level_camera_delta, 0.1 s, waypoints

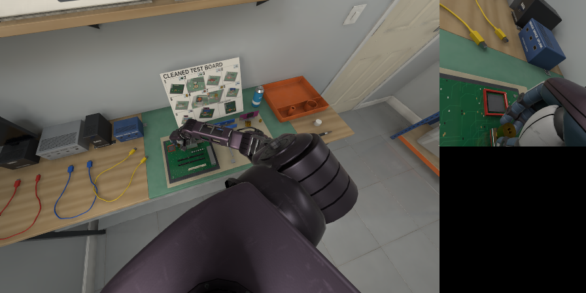R -213 673 372, 0 100 0, -94 0 34, 10, tips 12 28 104, 20 51 105, 5 51 105, -8 34 55, -18 33 50. Base. Head -42 62. Camera 728, 0 88 47, 100 0 0

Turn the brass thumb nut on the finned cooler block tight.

R500500499501528500490t502515494i498490497m500492497r500500497l501500497 B500500500 E503499
